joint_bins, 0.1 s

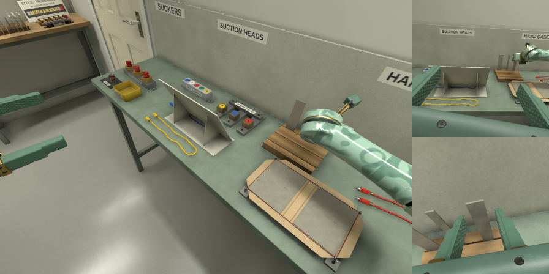R joints 64 27 -67 81 33 -100 -66, 672 -259 127, 72 -47 -51, -54 -84 1, 43. L joints -29 33 62 144 -84 64 -61, 324 338 326, 81 -59 -7, -59 -79 -17, 110. Torso joints 361. Base. Camera 137 18 540, 69 16 -71, 22 -97 0

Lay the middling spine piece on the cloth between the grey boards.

128 128 128 129 128 127 128 6 128 128 128 128 128 128 128 255 128 128 128 128
